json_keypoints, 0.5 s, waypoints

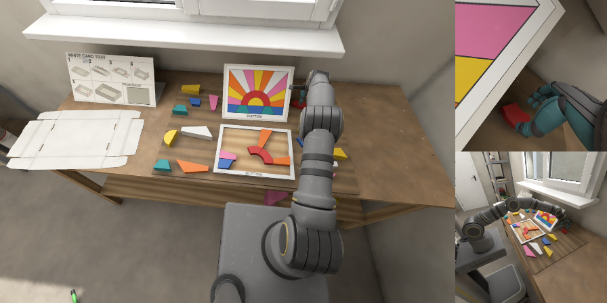R 701 -114 59, 0 0 -100, 96 -27 0, 40, tips 13 13 104, 18 66 105, 3 66 105. Base. Camera 7 165 692, 51 5 -86, 10 -100 0
{"arm": {"points": [701.0, -113.6, 179.2, 672.0, -105.6, 59.2, 729.8, -121.6, 59.2], "thumb": [12.8, 13.0, 104.4], "index": [18.1, 65.5, 105.3], "middle": [3.3, 65.6, 105.0]}, "base": [0.0, 0.0, 0.000]}

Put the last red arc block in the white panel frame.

{"arm": {"points": [700.6, -114.3, 145.8, 668.9, -105.3, 25.9, 732.1, -122.6, 25.8], "thumb": [12.8, 10.3, 104.4], "index": [17.2, 68.1, 105.3], "middle": [3.3, 69.0, 105.0]}}
